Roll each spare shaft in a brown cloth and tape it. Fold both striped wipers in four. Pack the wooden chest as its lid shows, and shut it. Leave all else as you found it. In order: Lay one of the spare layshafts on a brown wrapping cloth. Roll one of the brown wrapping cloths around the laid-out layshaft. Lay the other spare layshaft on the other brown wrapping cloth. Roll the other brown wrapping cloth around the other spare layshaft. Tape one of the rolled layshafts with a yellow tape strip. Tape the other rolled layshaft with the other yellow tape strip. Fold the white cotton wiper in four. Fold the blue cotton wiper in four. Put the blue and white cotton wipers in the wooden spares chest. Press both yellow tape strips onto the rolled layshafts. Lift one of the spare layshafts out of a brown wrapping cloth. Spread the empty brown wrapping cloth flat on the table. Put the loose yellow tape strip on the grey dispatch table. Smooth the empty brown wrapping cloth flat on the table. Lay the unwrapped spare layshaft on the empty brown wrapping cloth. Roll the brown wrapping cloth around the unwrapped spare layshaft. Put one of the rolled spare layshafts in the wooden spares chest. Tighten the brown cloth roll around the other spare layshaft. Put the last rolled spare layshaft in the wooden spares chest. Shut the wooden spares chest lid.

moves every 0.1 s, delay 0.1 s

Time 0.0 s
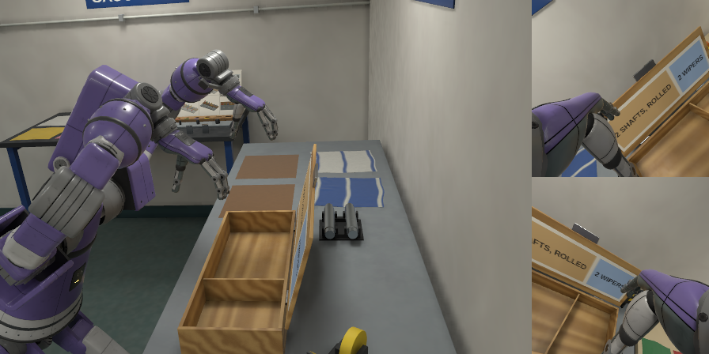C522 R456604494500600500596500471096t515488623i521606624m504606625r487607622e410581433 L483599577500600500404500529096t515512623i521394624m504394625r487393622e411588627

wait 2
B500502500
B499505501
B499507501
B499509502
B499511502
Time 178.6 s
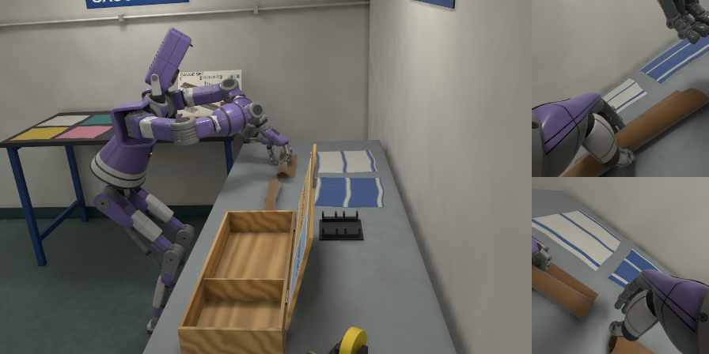C522 R501668716489599501599511490022t515528624i521565626m504565626r487566621e417622679 L508686763529596497405529511032t516481625i521433626m504433625r487435622e449618834

L498501500500499502500m501509497
L496501501500499504500
L494501501501499506500t502463487i500521493m501510497
L492500501501500508500
L490500501501500510500t501463488e499491500
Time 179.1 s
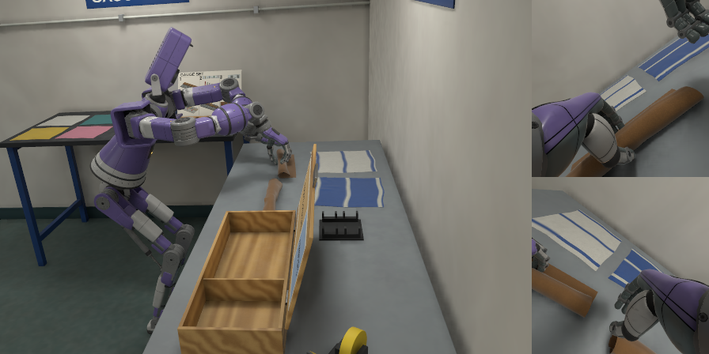C522 R501668716489599501599511490022t515528624i521565626m504565626r487566621e417622678 L506686763524597498403524510032t518480625i521432626m504433625r487435622e449618835

L489500501501500511500
L488500501502500511500
L488500501502500511500i499523493m500511497
L488500502502500512500
L488500502501500512500t500462487
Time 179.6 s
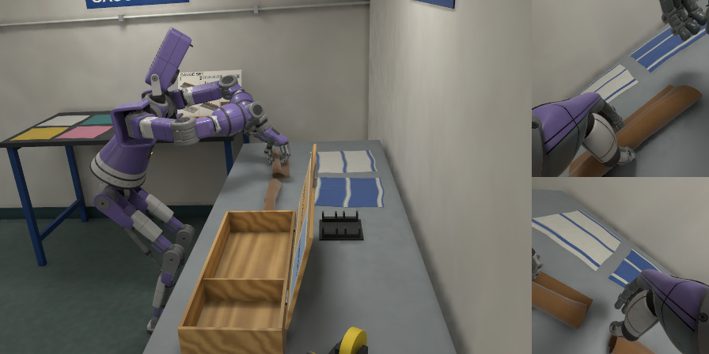C522 R501668716489599501599511490022t515528624i521565626m504565626r487566621e417622678 L499686764503600500401503511032t518479625i521432626m504433625r488436622e449614835

L489500502501500512500
L489501502502500512500t500462487
L489501502502500511500m500512496
L488501501502500511500i499524492
L488501502502500512500
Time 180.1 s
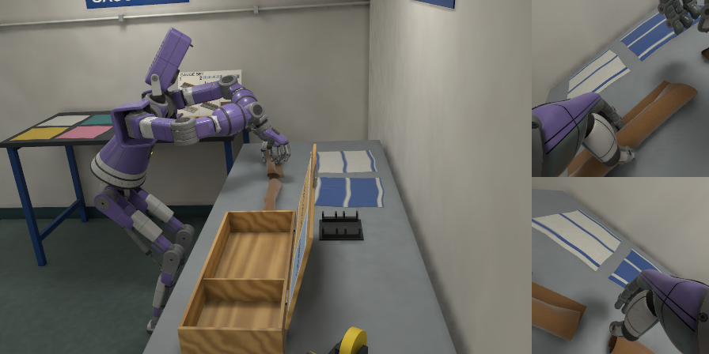C522 R501668716489599501599511490022t515528624i521565626m504565626r487566621e417622678 L493686765484599502402483510031t519479625i521431626m504433626r488437621e449615835

L488502502502500512500
L488502502502500512500
L488502502502500512500e500500497
L488502502501500511500
L488502502501500511500
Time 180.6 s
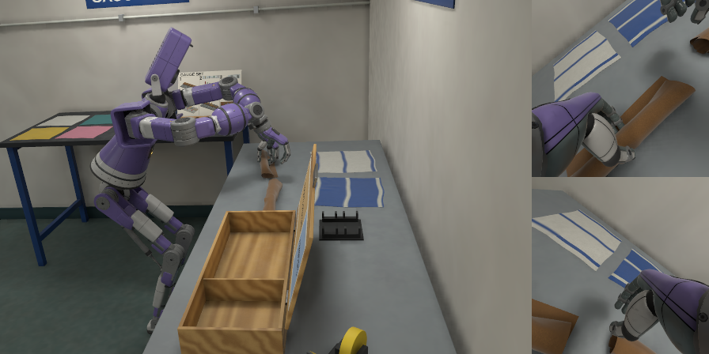C522 R501668716489599501599511490022t515528624i521565626m504565626r487566621e417622678 L486686765464593504407464510031t519479625i521431626m503433626r488437621e449615833

L489502502502500511500
L491502501502500509500
L493501501501500507500
L494501501501500505500
hold
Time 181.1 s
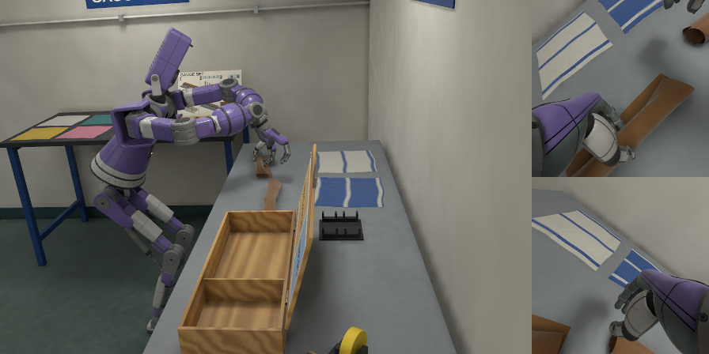C522 R501668716489599501599511490022t515528624i521565626m504565626r487566621e417622678 L482687766451587505413451510031t519479625i521431626m503434626r488438621e449617832

hold
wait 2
Lt499464488i499522493m501511496
L500499500t498476494i500514496m501505498r500497500
Lt497493498i500501498m501495499r500490501
L500498500t496504499i501493499m500491500r500486501
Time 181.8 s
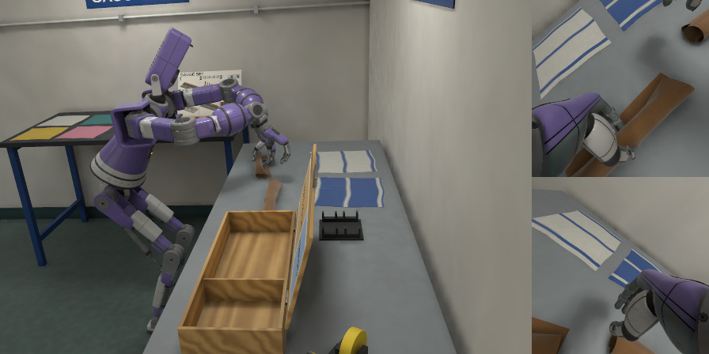C522 R501668716489599501599511490022t515528624i521565626m504565626r487566621e417622678 L481687766450587506414450509031t519479625i520431626m504433626r488437621e449618832

L501498500t496505499i500493499m500490500
Lt497507500i500494500
L501499500t499503500i500498500m500498500
hold
hold
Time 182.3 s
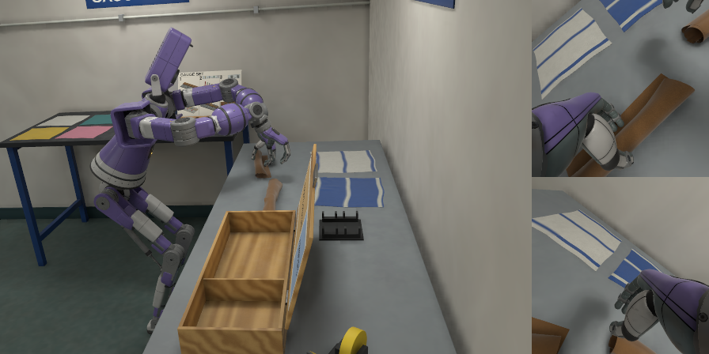C522 R501668716489599501599511490022t515528624i521565626m504565626r487566621e417622678 L481686766450587506414450509045t515483624i521423625m504423625r488424622e449617832

hold
L501497500500499499500
L503494500499499498500
L504488500499498496500
L505485499499497495500
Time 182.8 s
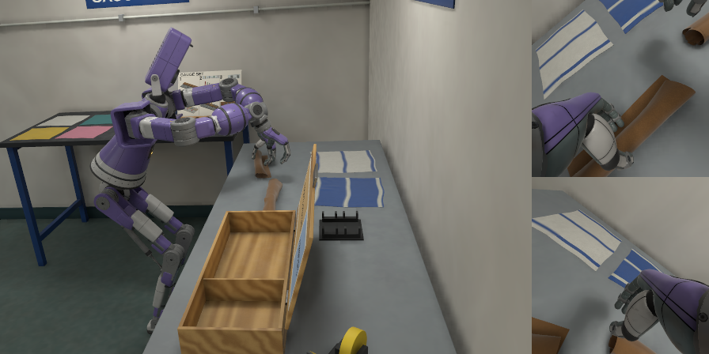C522 R501668716489599501599511490022t515528624i521565626m504565626r487566621e417622678 L482685766451587505413451509045t515483624i521423625m504423625r488424622e449617832

L503483499499496492500
L501483500499496490500
L497484500499497488500e495480510
L494487500499497487500
L492489499499497486500
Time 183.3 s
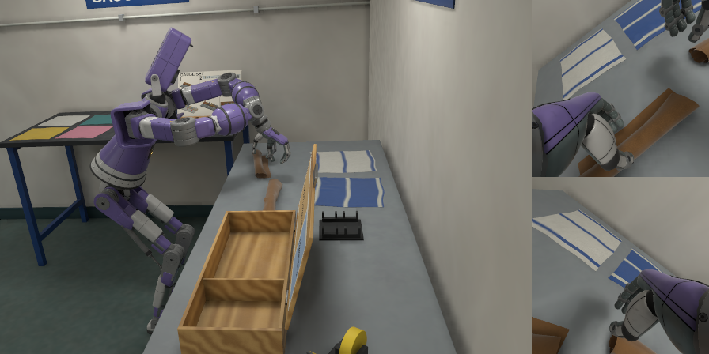C522 R501668716489599501599511490022t515528624i521565626m504565626r487566621e417622678 L483676766467594501406467504045t515483624i521423625m504423625r488423622e447608836

L491491499499497486500
L490494499499498487500
L490496499499498487500
L490498499498497487500
L490500499498497487500
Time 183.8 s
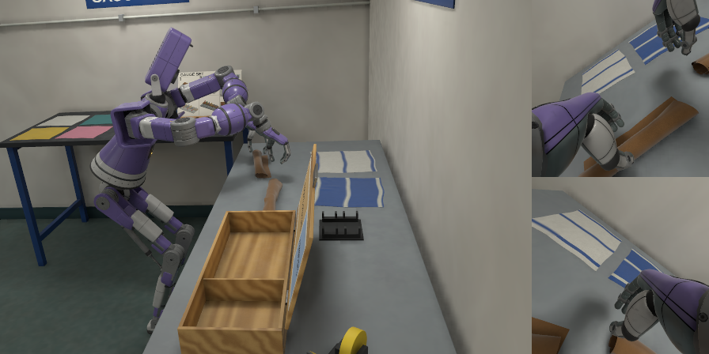C522 R501668716489599501599511490022t515528624i521565626m504565626r487566621e417622678 L480673765489599499401489500045t515483624i521423625m504423625r488423622e446603837

L490501499498498487500e498493496
L490502498497498487500
L491502497497498488500
L491503497497499490500
L493503498498499492500
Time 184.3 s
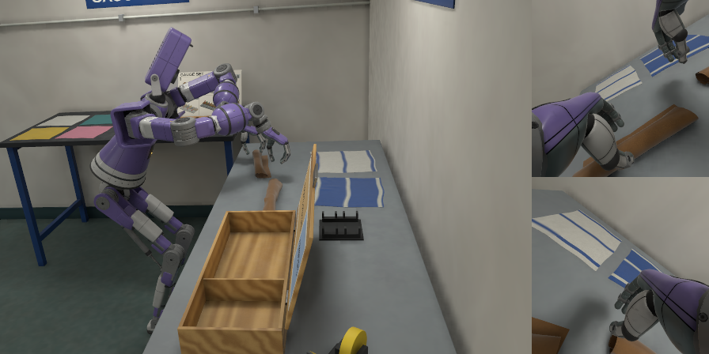C522 R501668716489599501599511490022t515528624i521565626m504565626r487566621e417622678 L476673764512599495401512495045t515483624i521423625m504423625r488423622e445600835

L495502499499499495500
hold
L499501500500500499500
hold
hold
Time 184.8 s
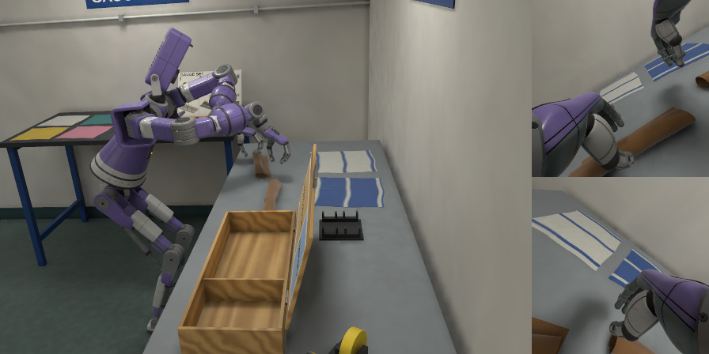C522 R501668716489599501599511490022t515528624i521565626m504565626r487566621e417622678 L474674763521598494402521494045t515483624i521423625m504423625r488423622e445601833

hold
Lt516492501i501489500m500496501r500499500
Lt540473494i502467495m500480503r499488501
Lt552452478i504446482m500455498r498471499
Lt538437461i504451477m500440485r496444484
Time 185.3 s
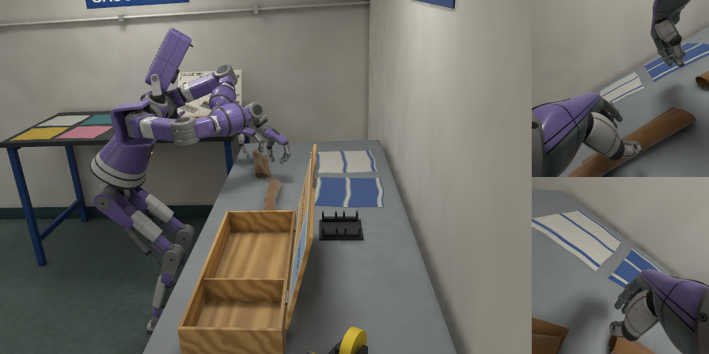C522 R501668716489599501599511490022t515528624i521565626m504565626r487566621e417622678 L474674763521598494402521494048t553460620i523391621m504402629r487411623e446601833

Lt503436454i503469481m501451480r496449480
Lt486456468i502488490r498469483
Lt489481485i501494493m500489491r499490492
Lt493495497m500491491r499494493
Lt496499501r499494493
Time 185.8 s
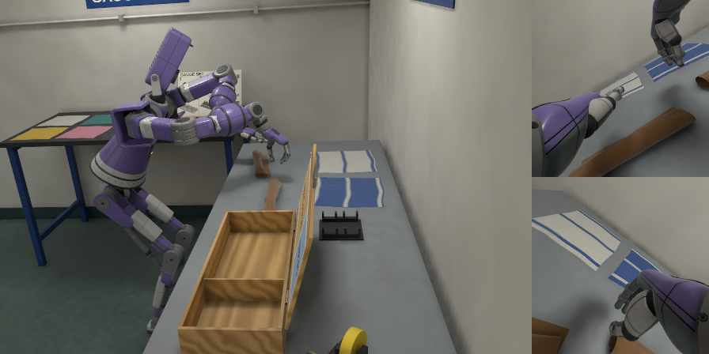C522 R501668716489599501599511490022t515528624i521565626m504565626r487566621e417622678 L474674763521598494402521494026t559398574i526361603m504352608r483361604e446601833

L498502499500500499500
L496505498499500498500m500499499
L492509497499499496500t499499499
L490512496499499495500t500499499
L488515495499499494500e506521488
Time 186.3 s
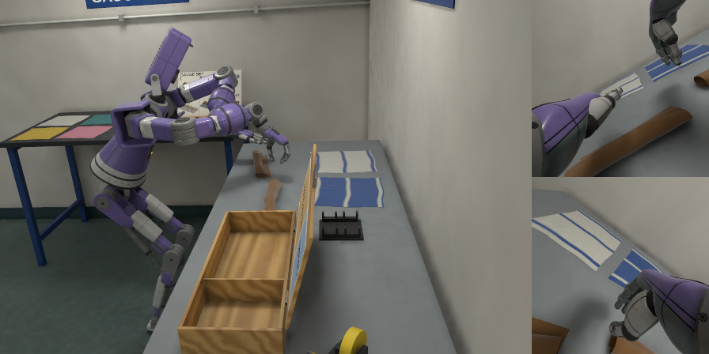C522 R501668716489599501599511490022t515528624i521565626m504565626r487566621e417622678 L472676762525597493403524493028t555396575i526360602m504347602r482356597e446603831

L487517495498499493500
L486519496498498492500
L486519496498498492500t501500500
L487520498498499492500
L488519499498499492500
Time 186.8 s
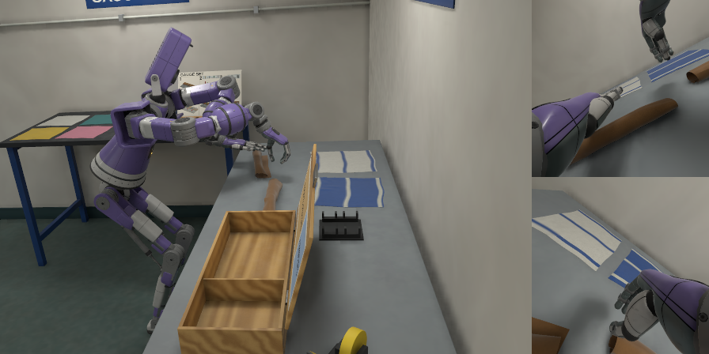C522 R501668716489599501599511490022t515528624i521565626m504565626r487566621e417622679 L466685759538592492408537490028t557396574i526360602m504347602r482355597e449613822

L487520500498499492500
L488520501498499493500t498499500e500531488
L490519501499499494500e501536496
L492516502499499495500e500534500
L494513501499499496500t501500500e499527500
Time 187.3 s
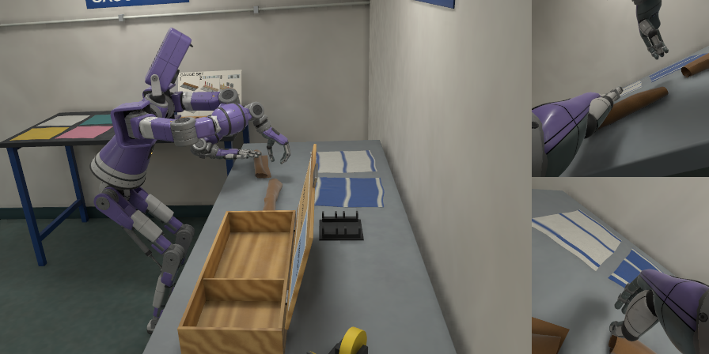C522 R501668716489599501599511490022t515528624i521565626m504565626r487566621e417623678 L460695759549587490413548487027t556396574i526360602m504347602r482355597e449627816

L496509501e498519500
L497505500500500499500e499511500
Lt499500500
L500500500
hold
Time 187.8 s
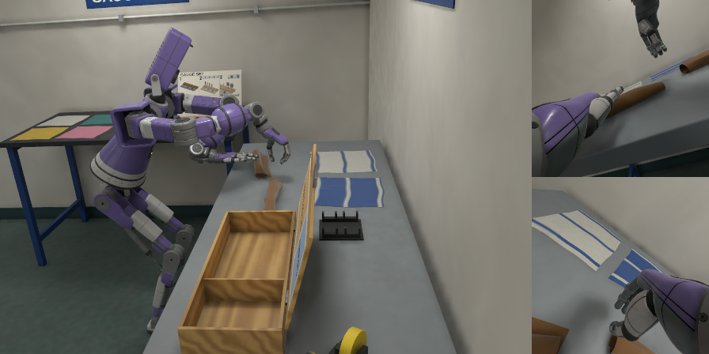C522 R501668716489599501599511490022t515528624i521565626m504565626r487566621e417623678 L459698760552585490415551486028t558397574i526360602m504347602r482355597e449636816

hold
L500503500t498499500
L500505500t500500501e499509503
L500506500t501500500e499513505
L500506500t501500500e499512505
